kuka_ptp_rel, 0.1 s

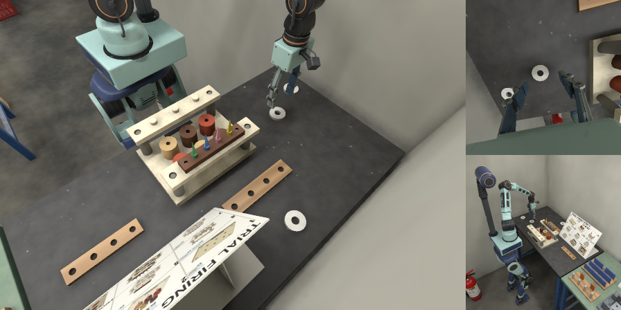R joints -67 43 -48 102 39 53 3, 453 260 100, 1 -1 -100, -1 -100 1, 76. Torso joints 406. Base. Camera 751 -252 628, -38 39 -84, 69 73 3

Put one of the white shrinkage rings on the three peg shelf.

PTP_REL {A1 0.58, A2 1.10, A3 1.26, A4 0.16, A5 1.02, A6 -1.44, A7 -1.10}
